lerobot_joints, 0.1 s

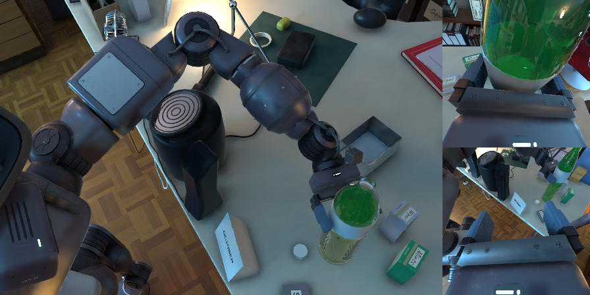R joints 93 43 8 143 -85 83 1, 533 -73 350, 8 95 -30, 97 -1 23, 94. L joints -39 124 69 93 26 31 -114, 823 275 189, 50 -84 -20, -86 -51 -1, 94. Torso joints 27. Camera 714 -82 946, -21 51 -83, 96 26 -8
{"right_j1.pos": 93.1, "right_j2.pos": 42.7, "right_j3.pos": 7.6, "right_j4.pos": 143.4, "right_j5.pos": -84.7, "right_j6.pos": 83.0, "right_j7.pos": 0.8, "right_grip.pos": 100, "left_j1.pos": -39.3, "left_j2.pos": 124.2, "left_j3.pos": 69.1, "left_j4.pos": 93.1, "left_j5.pos": 26.3, "left_j6.pos": 30.9, "left_j7.pos": -114.3, "left_grip.pos": 100, "t1.pos": 26.8}

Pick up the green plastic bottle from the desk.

{"right_j1.pos": 93.1, "right_j2.pos": 42.6, "right_j3.pos": 7.5, "right_j4.pos": 143.4, "right_j5.pos": -84.7, "right_j6.pos": 83.0, "right_j7.pos": 0.8, "right_grip.pos": 100, "left_j1.pos": -39.2, "left_j2.pos": 124.2, "left_j3.pos": 69.0, "left_j4.pos": 92.9, "left_j5.pos": 26.0, "left_j6.pos": 31.6, "left_j7.pos": -114.0, "left_grip.pos": 96, "t1.pos": 26.8}
